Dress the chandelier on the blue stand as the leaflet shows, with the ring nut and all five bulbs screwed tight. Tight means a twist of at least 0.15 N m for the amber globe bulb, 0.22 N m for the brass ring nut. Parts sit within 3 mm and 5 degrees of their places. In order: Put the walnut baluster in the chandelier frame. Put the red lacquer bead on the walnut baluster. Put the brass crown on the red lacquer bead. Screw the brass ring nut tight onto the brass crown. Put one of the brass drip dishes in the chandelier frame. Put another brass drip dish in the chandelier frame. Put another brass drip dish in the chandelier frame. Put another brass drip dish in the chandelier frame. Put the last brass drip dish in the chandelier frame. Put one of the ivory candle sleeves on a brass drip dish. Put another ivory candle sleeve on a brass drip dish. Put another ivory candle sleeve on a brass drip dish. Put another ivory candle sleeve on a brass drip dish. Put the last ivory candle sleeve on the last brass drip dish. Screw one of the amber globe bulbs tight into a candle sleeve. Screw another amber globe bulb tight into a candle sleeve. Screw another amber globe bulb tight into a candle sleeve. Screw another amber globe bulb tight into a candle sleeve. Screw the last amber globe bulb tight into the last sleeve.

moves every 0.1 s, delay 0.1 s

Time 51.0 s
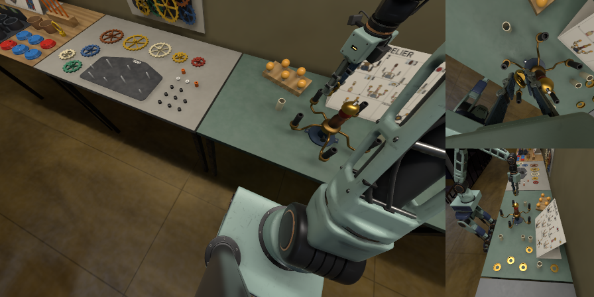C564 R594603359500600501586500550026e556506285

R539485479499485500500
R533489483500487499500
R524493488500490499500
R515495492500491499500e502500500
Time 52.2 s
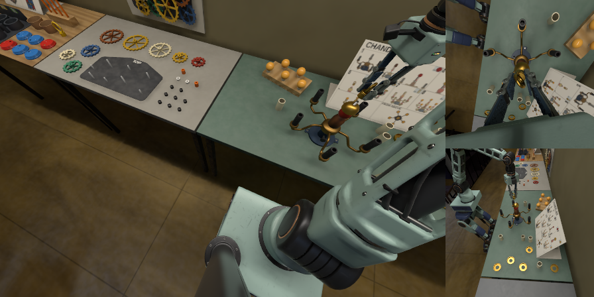C564 R613597350500600500473500596026e565506279

R500500500500463500500
R500500500500474500500
R500500500501486500500
hold
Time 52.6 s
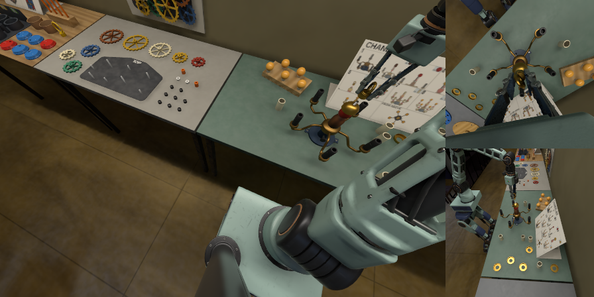C564 R613597350500600500430500572026e567506278

R500500500500500500500
hold
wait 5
R503506502
R506512504
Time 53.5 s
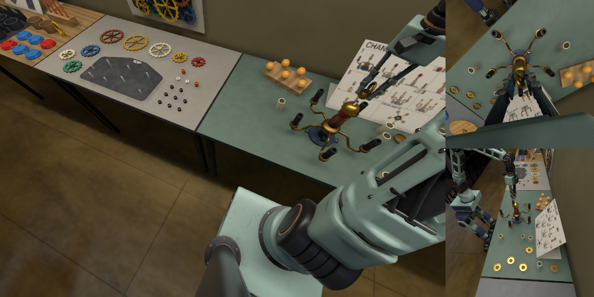C564 R614597350500600500430500571026e568506278

R507514505
R505513503
R502511501
R500510500
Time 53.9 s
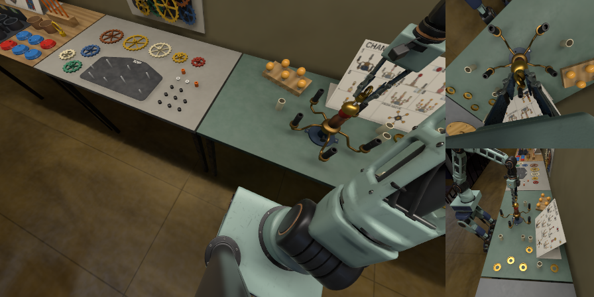C564 R616603352500600500430500571026e570508281

R500509500
R500508500
R500505500
hold
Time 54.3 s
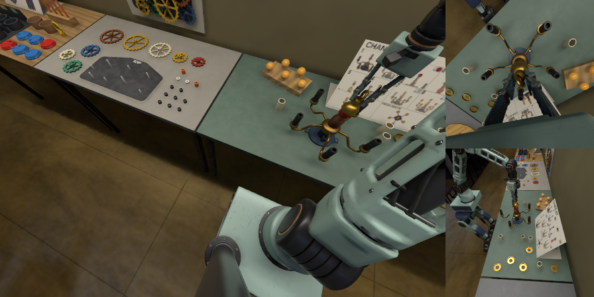C564 R616607352500600500430500571026e571508281

hold
R500501501500522500500
R500501501500544500500
R500501501500553500500e490500508
R500501501500554500500
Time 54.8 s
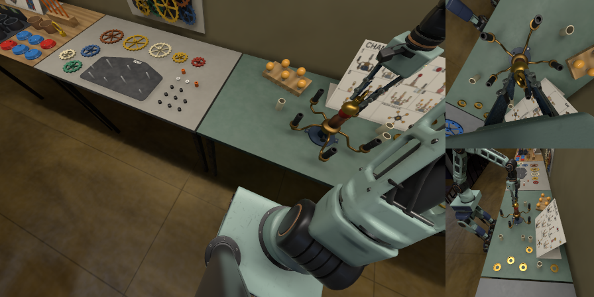C564 R616607352500600500456500590026e570508282

R500501500500554500500
R500501500500554500500
R500501500500553500500
R500501500500554500500
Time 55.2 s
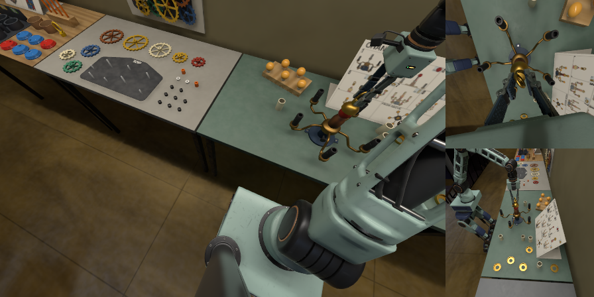C564 R616607352500600501534499594026e566508285

R500501500499554501500
R500501500499554501500
R500501500500553501500
R500501500500553501500
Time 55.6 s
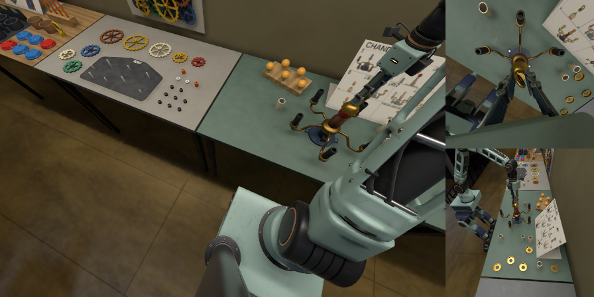C564 R616607352500600501592499540026e563509287

R500501500499554501500e491503510
R500501500499553501500
R500501500500553501500
R500501500500554501500
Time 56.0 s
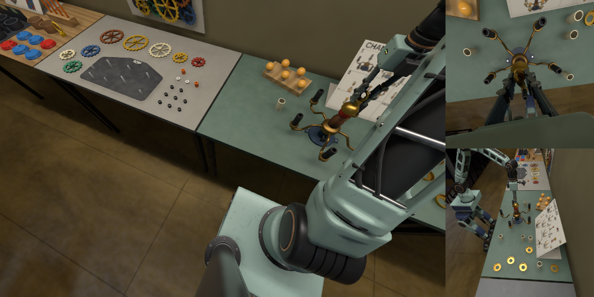C564 R616607352500600500593500462026e559510290

R500501500500554501500
R499501500500553501500
R499501500500554501500
R499501500500554501500e489506511
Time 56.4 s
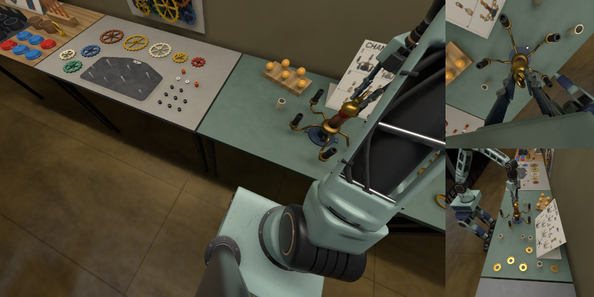C564 R616607352500600500536500407026e556511293

R499501500500553501500
R499501500500554500500
R500501501500553501500
R500501501500552501500
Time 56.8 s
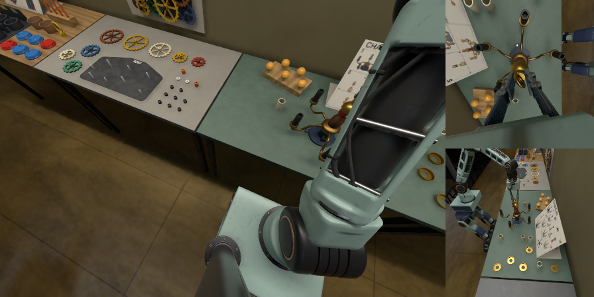C564 R616607352500600501457501410026e551513298

R500501501499553500500
R500501501499553500500
R500501501500554501500
R500501501500554501500e489513516
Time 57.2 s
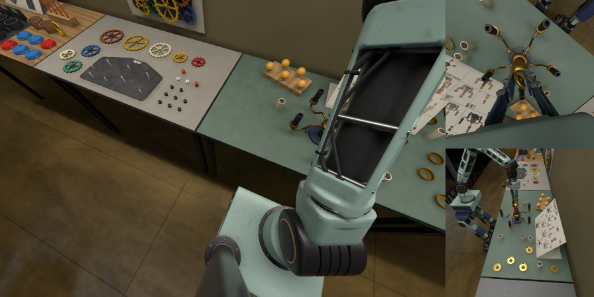C564 R616607352500600500405500468026e547516302

R500501501500554501500
R501501501499554501500
R501501501499554501500
R501501501500549500500
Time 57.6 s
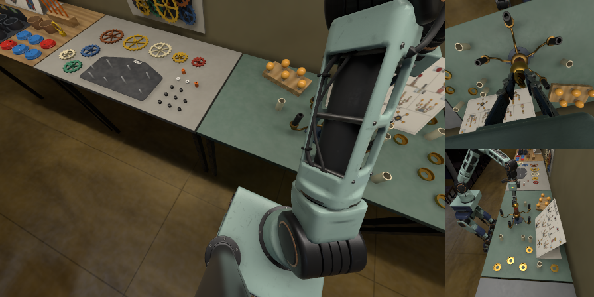C564 R616607351500600501407500537026e542521308

R501501501500531500500
R501501501500511500500
hold
hold
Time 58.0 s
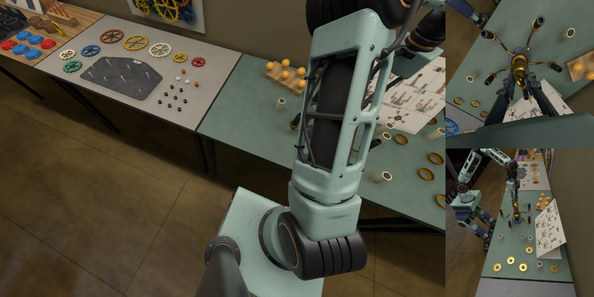C564 R616607352500600500443500582026e539524311

R501501501500499500528
hold
hold
hold
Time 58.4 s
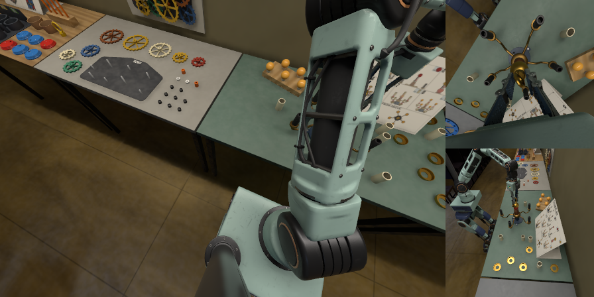C564 R616607352500600500443500582034e539524311

hold
hold
hold
hold
R500500500500477500500
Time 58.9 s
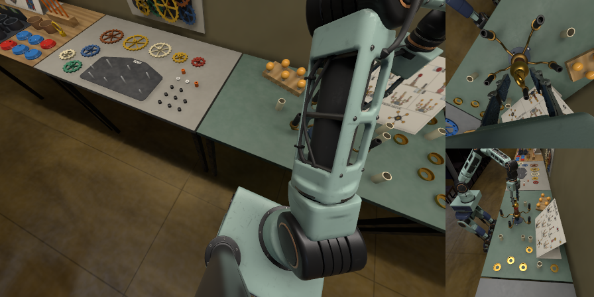C564 R616607352500600500443500582054e540524311

R500500500500454500500
R501500500500445500500
R500500500500445500500
R500500500501445500500e508489488
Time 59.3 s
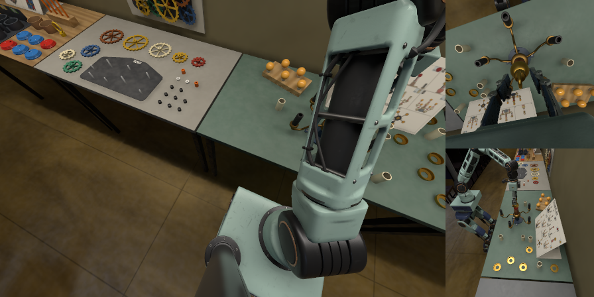C564 R616608352500600500405500530054e543520307

R500500500501445500500
R500500500501445500500
R500500500500444500500
R500500499500444500500
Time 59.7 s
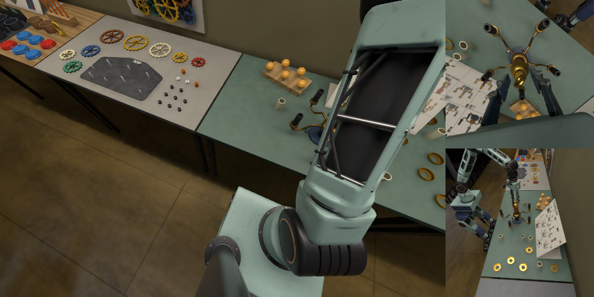C564 R616608352500600500414500449054e547516302

R500500500501445500500
R500499500501445500500
R500500500500445500500
R499500500500444500500e507496492
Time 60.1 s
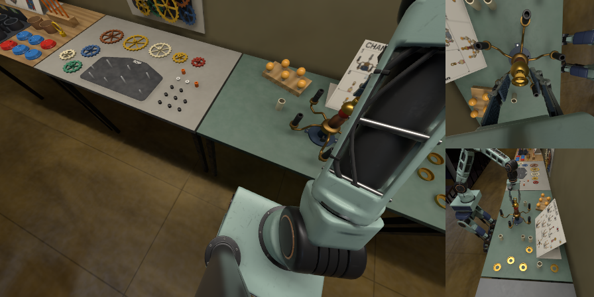C564 R616608352500600500479500402054e552513297

R499500500501444500500
R500500500501445500500
R501500500500444500500
R500500500500444500500
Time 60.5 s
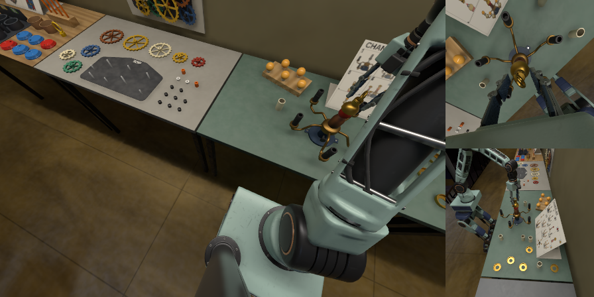C564 R616608352500600500551500414054e556511293

R499500500500445500500
R500500500500446500500
R500500500501445500500
R500500500501445500500
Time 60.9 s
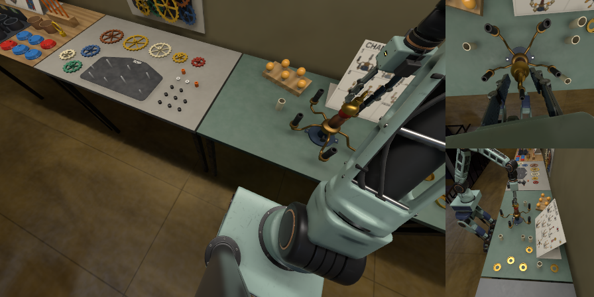C564 R616608352500600500600500490054e561510290

R500500500500444500500e506499496
R500500500500444500500
R500500500500445500500
R500500500501446500500
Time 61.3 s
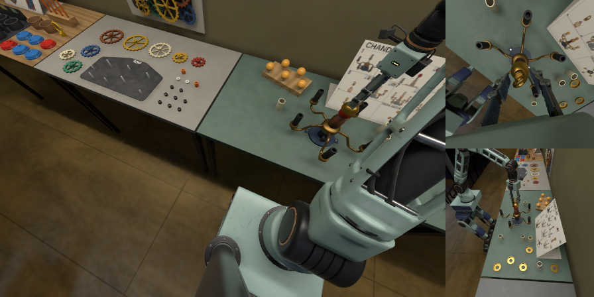C564 R616608352500600500573500568054e564509287

R500500500501445500500
R500500500500444500500
R500500500500444500500
R500500500500445500500
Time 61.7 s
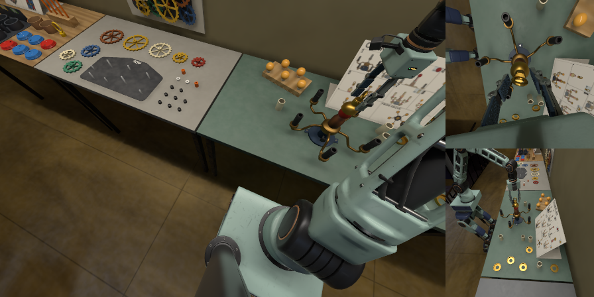C564 R616608352500600500510500600054e568509284

R500500500501449500500
R500500500501468500500
R500500500500489500500
hold
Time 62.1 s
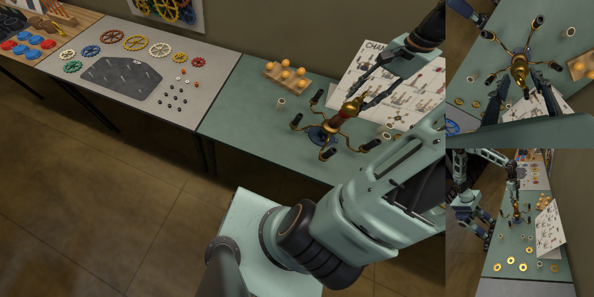C564 R616608352500600500443500582054e571509282

hold
R500500500500501500463
hold
hold
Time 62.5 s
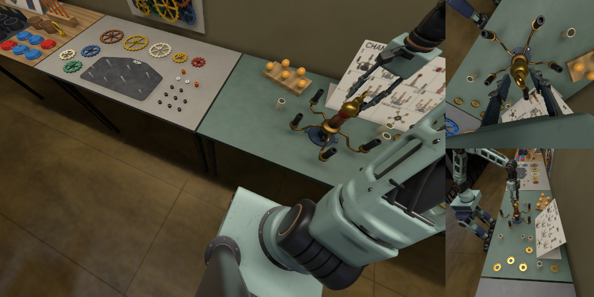C564 R616608352500600500443500582048e571509282

hold
hold
hold
R500500500500503500500
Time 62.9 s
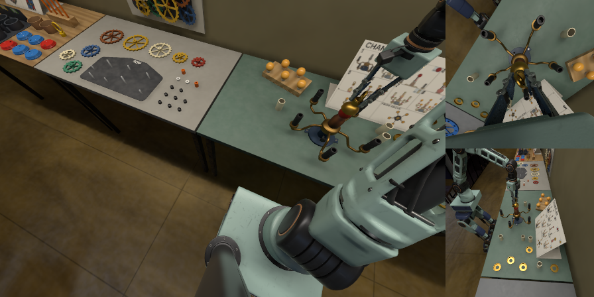C564 R616608352500600500443500582026e571509282

R500500500500523500500e494500504
R500500500500544500500
R500500500500554500500
R500500500500556500500
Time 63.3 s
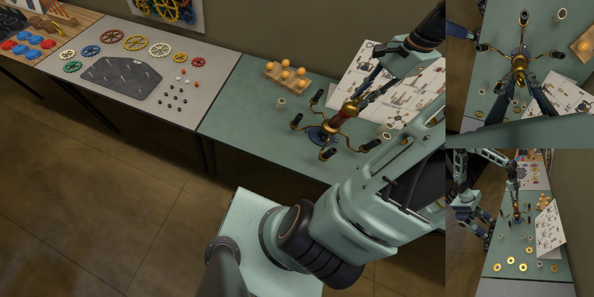C564 R616608352500600500483500599025e569509283

R500500500500555500500
R500500500499555500500
R500500500499555500500
R500500500500555500500
